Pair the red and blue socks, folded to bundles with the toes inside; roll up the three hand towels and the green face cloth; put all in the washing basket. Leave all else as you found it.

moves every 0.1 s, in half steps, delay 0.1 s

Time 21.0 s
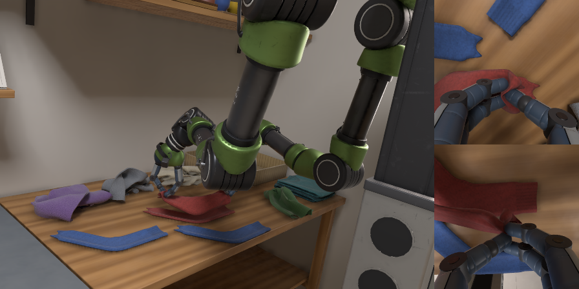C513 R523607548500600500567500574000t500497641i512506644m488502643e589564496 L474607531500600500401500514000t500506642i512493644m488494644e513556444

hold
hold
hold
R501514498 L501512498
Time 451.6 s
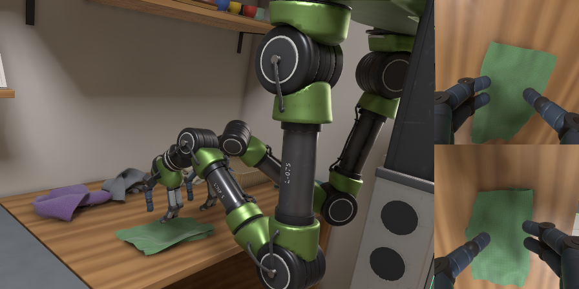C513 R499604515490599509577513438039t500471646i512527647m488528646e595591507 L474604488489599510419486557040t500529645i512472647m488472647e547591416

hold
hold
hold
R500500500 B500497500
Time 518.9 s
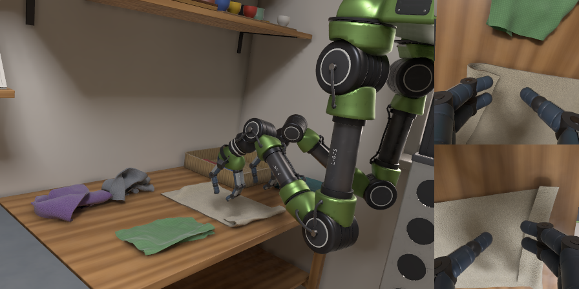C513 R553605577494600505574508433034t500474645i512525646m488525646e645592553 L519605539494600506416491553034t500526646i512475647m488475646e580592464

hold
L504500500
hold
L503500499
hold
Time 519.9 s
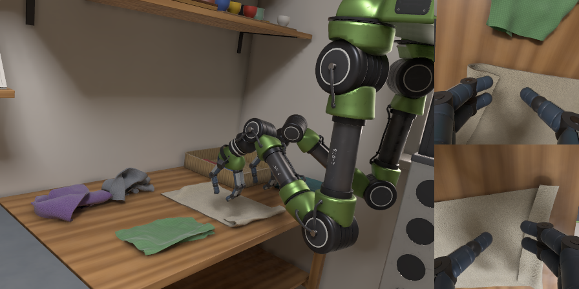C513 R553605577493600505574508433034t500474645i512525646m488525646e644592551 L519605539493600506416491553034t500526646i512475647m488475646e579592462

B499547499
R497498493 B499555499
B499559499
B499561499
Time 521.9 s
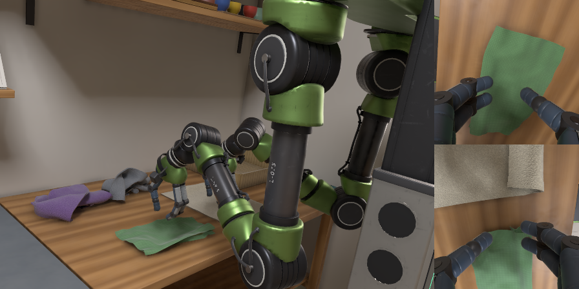C513 R513605531494600505574508433034t500474645i512525646m488525646e605592506 L478605493494600506416491553034t500526646i512475647m488475646e539592417

R438526494496510495500t500506499i500496499m500496499 L442528520496500495500t500499500i500501500
R414536493494514494500t500502500i500499500m500499500 L419538527494500494500m500501500
R405540492494514494500t500504499i500496499m500496499 L410542531493502493500m500499500
R404542491494514494500t500498501i500500501m500500501 L410540531494502494500i500501500m500502500
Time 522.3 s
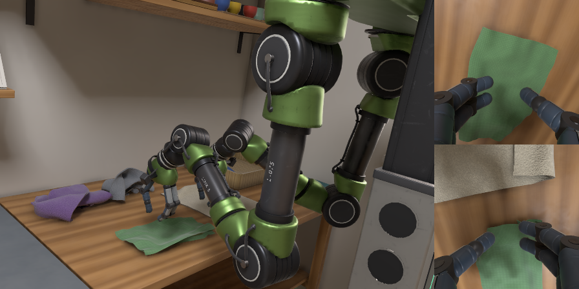C513 R505609530496600504571505429028t500477645i512523646m488523646e596592507 L471609496496600504416494554033t500525646i512476647m488475646e535593423

R412538489494514494500 L418536529494502494500
R440526493 L445524520
R472512496497506501500t500499500m500501500 L473512509
R494502498
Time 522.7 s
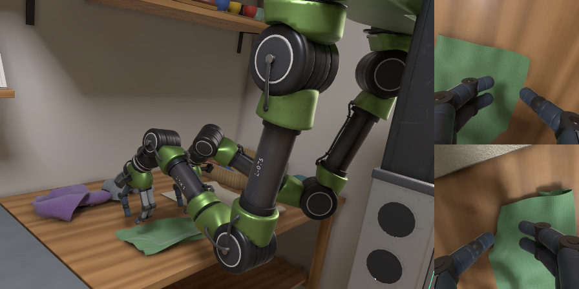C513 R490616529500600501565500424029t500476646i512523647m488523647e582589508 L457616501500600500416500555031t500525646i512476647m488476646e526592433

hold
L503498499
hold
R502506497 L499504497
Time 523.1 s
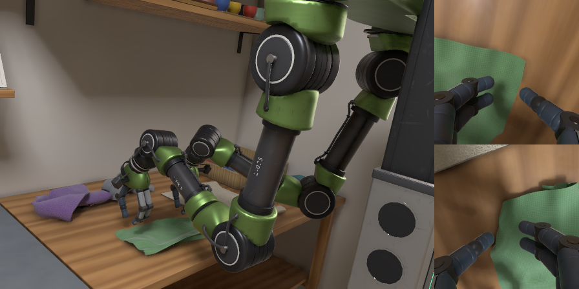C513 R488617529500600500564500423030t500476645i512523647m488523647e581588508 L455617501500600500416500555031t500525646i512476647m488477646e526592433

R507516493 L500514493
R512524489 L502524489500498500500
R515528488 L500528488
R514526490 L501526491
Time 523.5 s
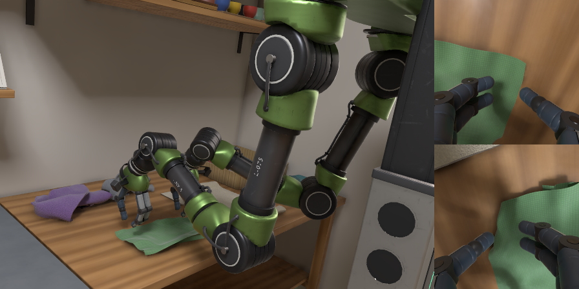C513 R489619528500600500564500423030t500476645i512523647m488523647e583589508 L455619500500600500416500555031t500525646i512476647m488477646e527592432

R510524492 L500524493
R505522496 L500522496
R504522498 L501520498
R503516499 L503516499
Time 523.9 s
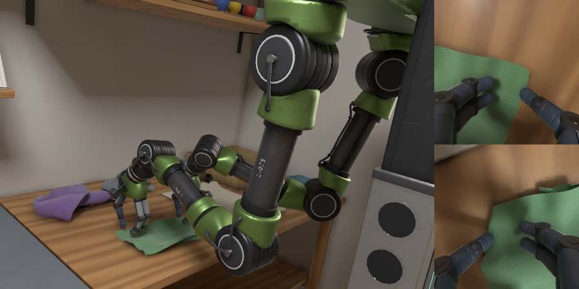C513 R490623527500600500564500423030t500476645i512523647m488523647e585590507 L455623499500600500416500554031t500525646i512476647m488477646e528592431

hold
hold
hold
hold
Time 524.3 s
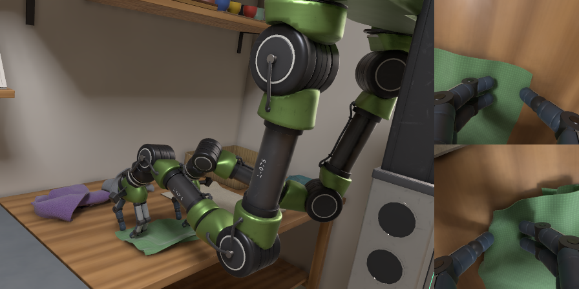C513 R490626527500600500564500423030t500476645i512523647m488523647e586590507 L455626499500600500416500554031t500525646i512476647m488477646e528592430

hold
R501502498 L500502500
R501506498i500499500 L500504500t500499500
R503508499t500504499i500496499m500497499 L502506501t500496498i500503499m500502499
R503508499t500508498i500493498m500494498 L503506499t500491497i500507498m500506498
R502508501t500510497i500492498m500492498 L503508499t500488496i500509497m500509498
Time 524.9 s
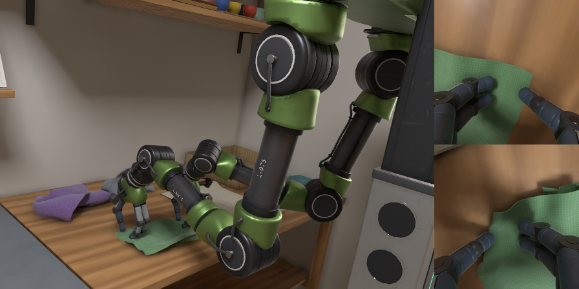C513 R490627526500600500564500423027t500477645i512521646m488522646e586590507 L455626499500600500416500554028t500522645i512478646m488478646e528592430

R502508501 L503508499i500507498
Rt500503500i500497500m500497500 L501508498t500495499
Rt500499501i500500501m500500501 L501510498t500500501i500501501m500501501
L500508500t500510504i500492503m500492503
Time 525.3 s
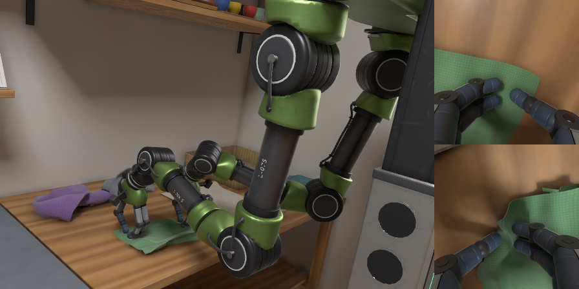C513 R490627526500600500564500423013t500485643i512515645m488516645e586590507 L455627499500600500416500554010t500512642i512485644m488486644e529592430

R500506500501500498500t500498501 Lt500508504i500493504m500492504
Rt500497501i500502501m500502501 Lt500509504i500492504m500491504
Rt500496502i500503502m500503502 L503508499t500505502i500494502m500494502
R503508499t500499501i500501501m500500501 L504508498498500499500t500499500i500499500m500500501
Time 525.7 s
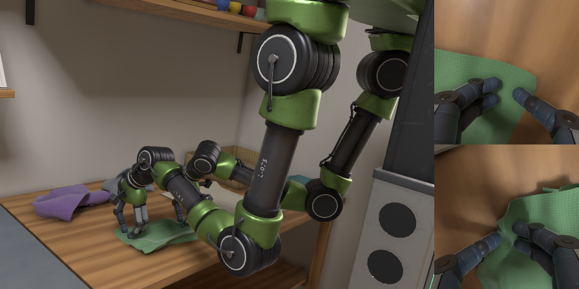C513 R490627526500600500564500423014t500484644i512515645m488516645e586590507 L455627499499600501416499554016t500516644i512483646m488483646e528592430

R503508499t500503500i500498500m500498500 Lt500496499i500503500m500503500
R503508499t500505498i500497499m500497499 L504506498
R503506499t500505498i500496499m500496499 Lt500496499i500503500m500503500
Rt500508497i500494498m500494498 Lt500493497i500506498m500506498
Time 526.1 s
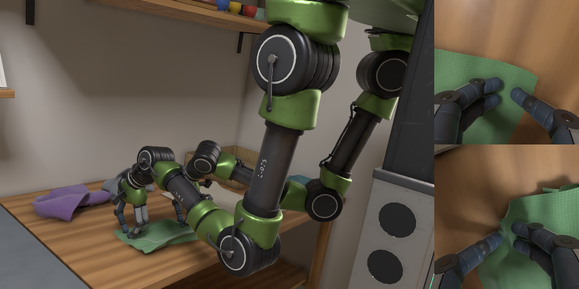C513 R490627527500600500564500423011t500486644i512514645m488515645e586590507 L455627499500600500416500554011t500513644i512485645m488486645e528592430

Rt500508497i500493498m500493498 L501506498t500492497i500506498m500506498
R503506499t500512495i500490497m500490497 Lt500491497i500507498m500507498
hold
R503506499t500509496i500493498 L503504499t500497500i500503500
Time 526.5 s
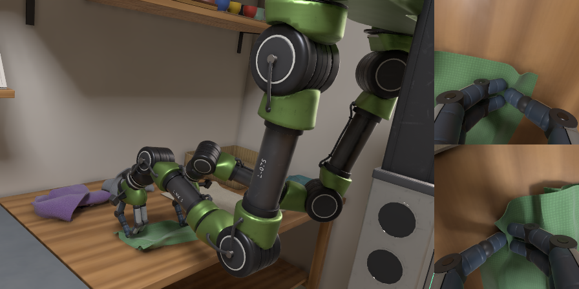C513 R490627527500600500564500423001t500491642i512509644m488510643e586590507 L455628499500600500416500554000t500505641i512492643m488493643e528592430

Rt500508497i500494498m500494498 Lt500500501i500501501m500500501
Rt500507498i500495499m500495499 L503506499t500502502i500500502m500498502
Rt500506498i500496499m500496499 Lt500503502i500499502m500497502
Lt500504503i500498502
Rt500507498i500495499m500495499 Lt500503502
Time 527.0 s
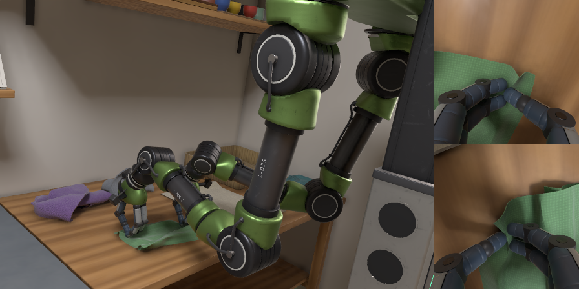C513 R490627527500600501564500423001t500491642i512509644m488510644e586590507 L455627499500600500416500554000t500505642i512492644m488493644e528592430

R503508499t500509496i500493498m500493498 Lt500504502m500497502
Rt500512495i500491497m500491497 L501506498t500505502i500496502m500496502
Rt500514493i500489496m500489496 Lt500502501i500498501m500498501
R503508499 Lt500498500i500501500m500501500
Lt500495498i500503499m500503499
R503506499m500489496 L504506498t500494498i500505499m500504499
Lt500488494i500510496m500509496
Rt500515493 Lt500486492i500512495m500510495
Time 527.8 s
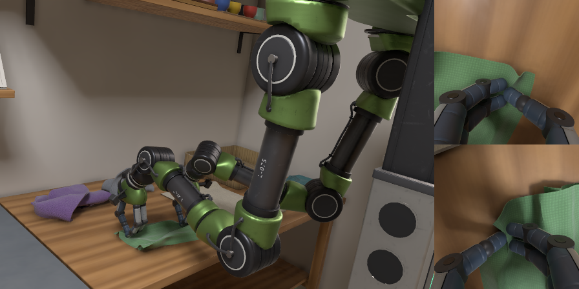C513 R490627527500600500564500423000t500491643i512508644m488509644e586590507 L455627499500600500416500554000t500505643i512492644m488493644e528592430

Lm500510496
Lt500487493
R503508499
Ri500489495
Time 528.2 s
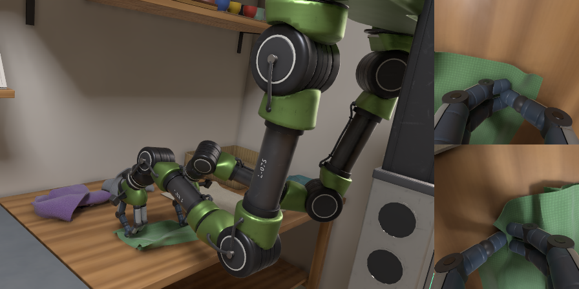C513 R490627527500600500564500423000t500491643i512508644m488509644e586590507 L455628499500600500416500554000t500501641i512496643m488497643e529592430

R500500500m500488495 L500500500t500504504i500498503m500498503
hold
Lt500502504i500499503m500499503
R503500499 Lt500499502i500502502m500502502
L504504498t500498501m500503501
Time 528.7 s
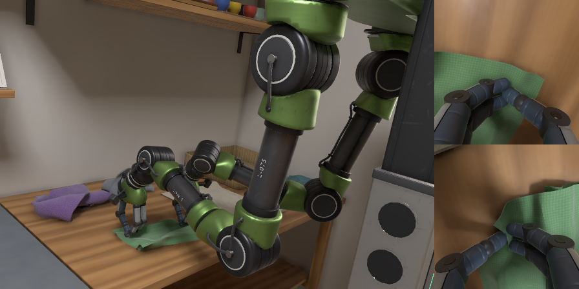C513 R490627527500600500564500423000t500492643i512508644m488509645e585590507 L455627499500600500416500554000t500503644i512495646m488496646e528592430

R503498499 L504502498i500504501m500504501
R503490499 L504494498t500495498i500504498m500504498
R503480499 L505484496t500487493i500510495m500510495
R504474498 L505474496500502500500t500479488i500516491m500516491
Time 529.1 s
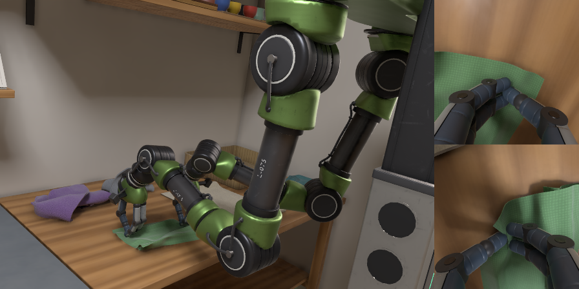C513 R490626527500600500564500423000t500492643i512508644m488509645e585590507 L455626499500600500416500554000t500504646i512496647m488497647e528592430

R504470498501500503500i500489495 L508464495t500479488i500517491m500517491
R505470496502500504500 L509460494502502504500
R506468499504500505500 L510456492506500506500
R504468498506500506500 L511454490506500506500t500505501i500498500m500498500
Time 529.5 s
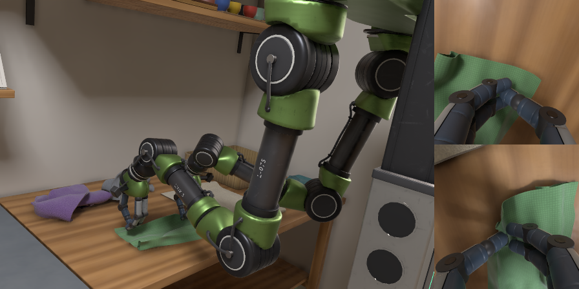C513 R491622526499600501564501423000t500492642i512508644m488509645e585590507 L456621498499600500416499555000t500500644i512498646m488498646e528592430

R504468498505500508500 L511452490506500506500
R505470496506500509500 L513452491506500506500t500504501i500499500
R505472496506500506500 L513458491506500506500t500495498i500505498m500505498
R504482498 L509470494504500505500t500496498i500504498m500504498
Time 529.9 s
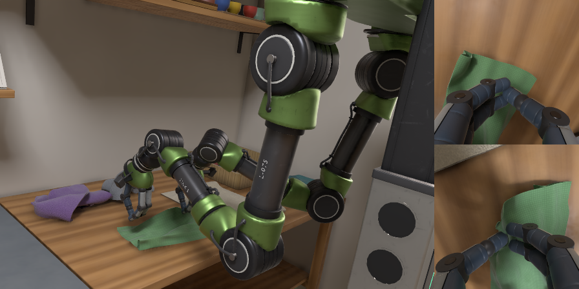C513 R491617526495600504564506423000t500492642i512508644m488509645e587590507 L457613497496600504417494555000t500504645i512496646m488496647e530592428

R503490499502500501500 Lt500501500i500501500m500501500
Lm500499500
Lm500500499
hold
Lt500499500m500501500
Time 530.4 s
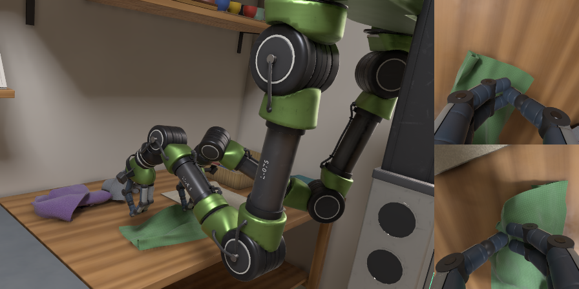C513 R491614526494600506564508423000t500492642i512508644m488509645e587590506 L458610496494600506417492555000t500504645i512496647m488496646e531592428

Li500501499m500501500
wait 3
Li500501500
hold
Lt500500499
Li500501500m500500499
hold
Lt500499500i500501499m500501500
Lt500499500m500501500
L502504501498500499500t500501500i500500499m500499500
L501510506497500498500t500502500i500498500m500498500
L501514510498500496500t500511501i500490501m500490501
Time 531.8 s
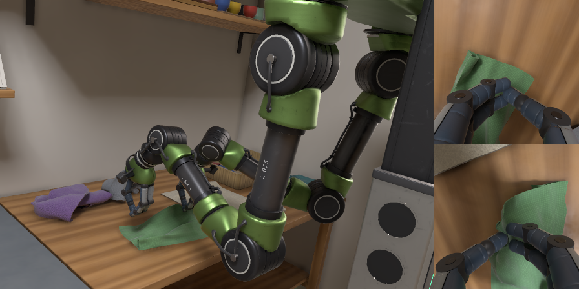C513 R491614526494600506564508423000t500492642i512508644m488509645e587590506 L458610496494600506417492555000t500504644i512496646m488496646e531592428

L500516512496500495500t500507501i500495501m500495501
L500516512496500495500t500511501i500489500m500489500
L498516511496500495500t500503501i500497500m500497500
L499516509496500495500t500509500i500490500m500490500
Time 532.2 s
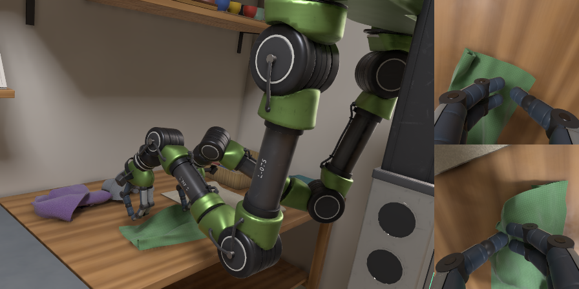C513 R491614526494600506564508423000t500492642i512508644m488509645e587590506 L458613498497600503416496555010t500514645i512488647m488487647e529592429

L501516510496500495500t500502500i500498500m500498500
L501516510496500495500t500508500i500491500m500491500
L500516512495500497500t500501500i500498500m500498500
L500516512495500497500t500508500i500491500m500491500
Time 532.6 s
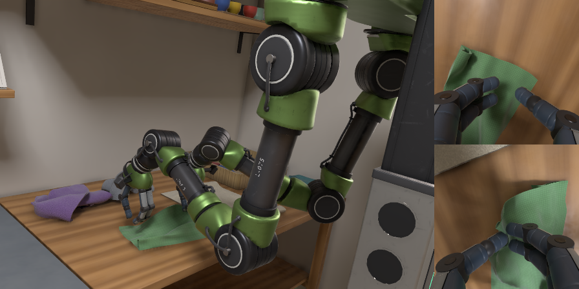C513 R491614526494600506564508423000t500492642i512508644m488509645e587590506 L457616500500600500416500555023t500521646i512481647m488481647e527592431

L500516512496500495500
L501518510t500506500
L501520510
L501520510
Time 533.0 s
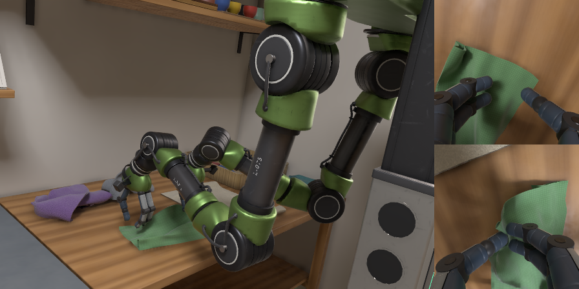C513 R491614526494600506564508423000t500492642i512508644m488509645e587590506 L457619502502600498416503555035t500526646i512475647m488474647e526592433

L500518507
L501518506
L501518503
L502518501
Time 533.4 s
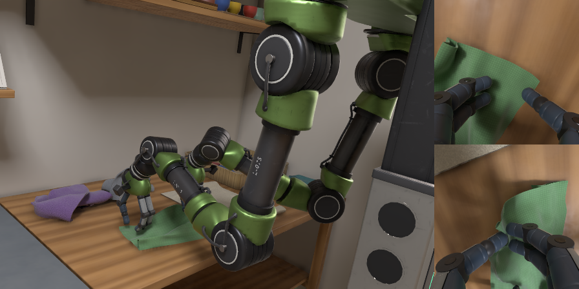C513 R491614526494600506564508423000t500492642i512508644m488509645e587590506 L457623503502600498416503555037t500528646i512474647m488473647e526592434

L502516501
L502510501
L503506499
hold
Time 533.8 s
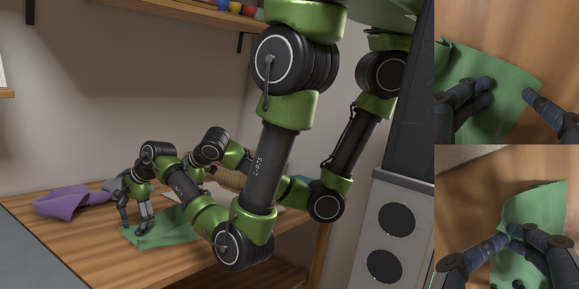C513 R491614526494600506564508423000t500492642i512508644m488509645e587590506 L457626504502600498416503555037t500528646i512474647m488473647e526592433

hold
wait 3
L501502498
L501506498t500498500i500501500m500501500
L503508499t500495499i500504499m500504499
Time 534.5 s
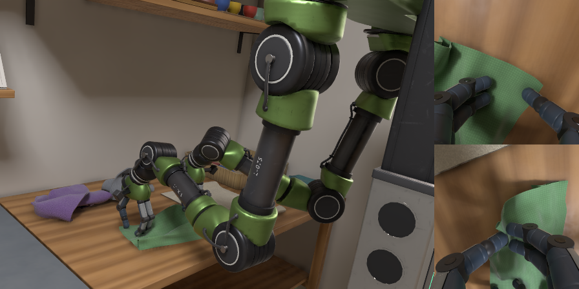C513 R491614526494600506564508423000t500492642i512508644m488509645e587590506 L457626504502600498416503555037t500528646i512474647m488473647e526592433

L502508501t500497500i500504500m500504500
L503510499t500492498i500506499m500506499
Lt500486495i500511497m500510497
Lt500484495i500512497m500512497
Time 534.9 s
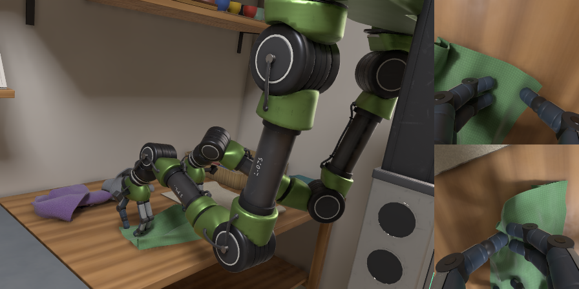C513 R491614526494600506564508423000t500492642i512508644m488509645e587590506 L456627504502600499416502555030t500524645i512477646m488477646e526592433

L504504498t500489497i500509498m500509498
L503502499t500496500
L501504498t500501502i500501501m500501501
Lt500503503i500498502m500498502
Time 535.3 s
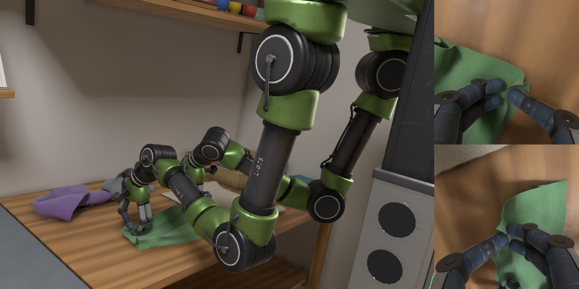C513 R491614526494600506564508423000t500492642i512508644m488509645e587590506 L457628504502600498416503555004t500510641i512489643m488488643e526592433

L501506498t500504503i500497502m500497502
Lt500505503i500497502m500497502
hold
Lt500506503i500496502m500496502
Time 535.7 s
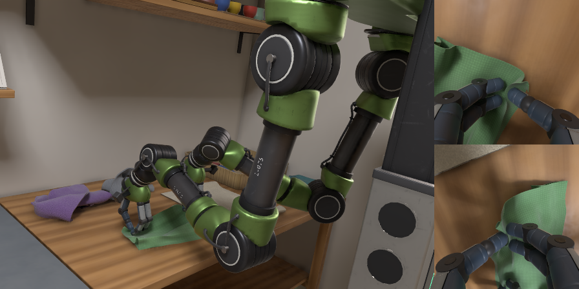C513 R491614526494600506564508423000t500492642i512508644m488509645e587590506 L457627504502600498416503555005t500510642i512488644m488488644e526592433

L503508499t500508503i500494502m500494502
Lt500510503i500493502m500493502
L504506498t500510503i500493502m500493502
Lt500511503i500493502m500494502
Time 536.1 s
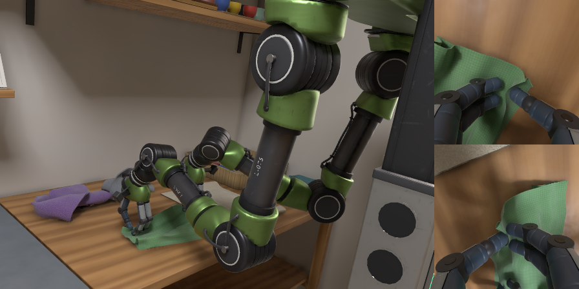C513 R491614526494600506564508423000t500492642i512508644m488509645e587590506 L457627504502600498416502555011t500513643i512485645m488485645e526592433

Lt500508503i500496502m500496502
Lt500504502i500499501m500498501
Lt500498500i500503499m500502499
Lt500494498i500505498m500505498
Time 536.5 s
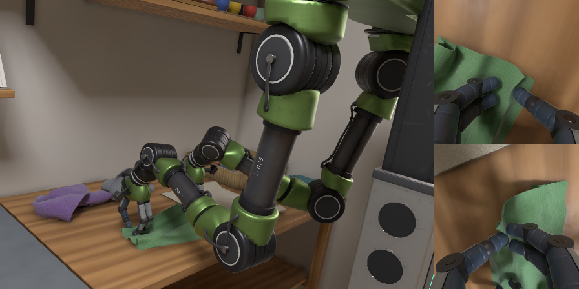C513 R491614526494600506564508423000t500492642i512508644m488509645e587590506 L457627504502600499416502555018t500517644i512482646m488482646e526592433

L502508497t500492497i500507497m500508497
L504506498t500488496i500510497m500510497
Lt500488495i500511497m500511497
L503504499t500490495i500510497m500509497
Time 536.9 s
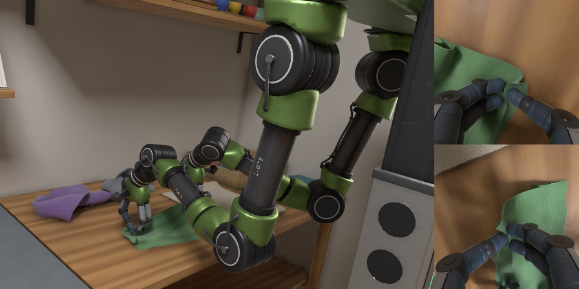C513 R491614526494600506564508423000t500492642i512508644m488509645e587590506 L457628504502600498416503555002t500509641i512489644m488489644e526592433

Lt500493497i500508498m500506498
L501506498t500496499i500505499m500503499
Lt500498500i500503500m500501500
Lt500499501i500502501m500500501
Lt500497500i500504500m500502500
Lm500503499
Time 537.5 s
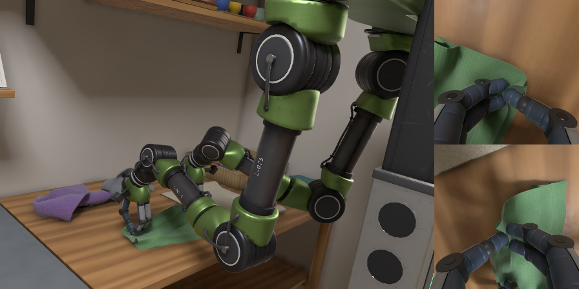C513 R491614526494600506564508423000t500492642i512508644m488509645e587590506 L457627504502600498416503555000t500505641i512492644m488493644e526592433

Lt500492497i500508498m500507498
Lt500492496i500509497m500508497
L503506499t500489495i500511496m500510496
Lt500489494
Li500511496m500510496
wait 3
L502496497500500500500
L503484495502500501500
L503472495502500504500i500511496
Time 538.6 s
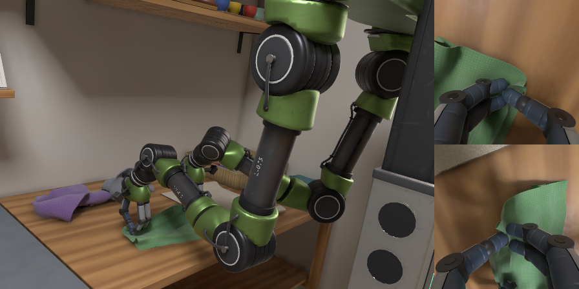C513 R491614526494600506564508423000t500492642i512508644m488509645e587590506 L457627504502600498416503555000t500504641i512493644m488494644e526592433

L504464493504500505500t500488495m500510496
L505458492504500505500t500488494
L506456487506500506500
L508454484506498506500t500487494i500511495m500511495
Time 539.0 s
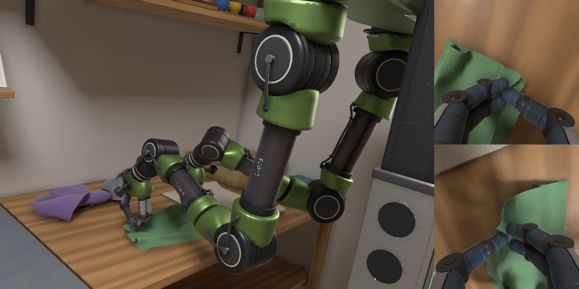C513 R491614526494600506564508423000t500492642i512508644m488509645e587590506 L457622503500600500416500555000t500504642i512494645m488494644e527592432

L509452482507500507500
L509452482506500506500
L508454484505500508500t500487493i500512495m500512495
L506468487
